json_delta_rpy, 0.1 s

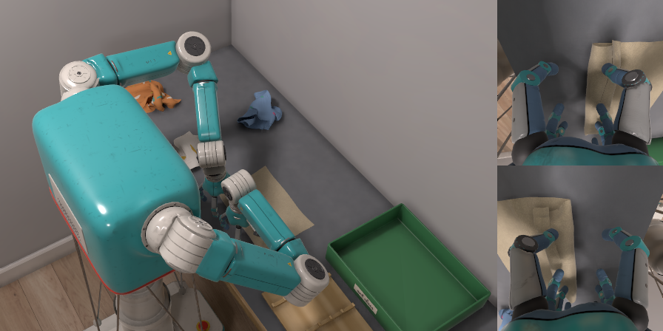R 295 -110 43, 10 3 -99, -68 74 -5, 83, tips 0 -49 123, 49 0 123, 0 48 123, -49 0 123. L 296 12 42, 11 -1 -99, 72 69 7, 83, tips 0 49 123, 49 0 123, 0 -48 123, -48 0 123. Base. Camera -270 -937 1484, 37 53 -76, 83 -55 2

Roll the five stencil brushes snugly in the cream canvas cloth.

{"right": {"position": {"x": 2.4, "y": -0.1, "z": -2.1}, "grip": 0.67}, "left": {"position": {"x": 2.1, "y": -0.2, "z": -2.0}, "grip": 0.67}}
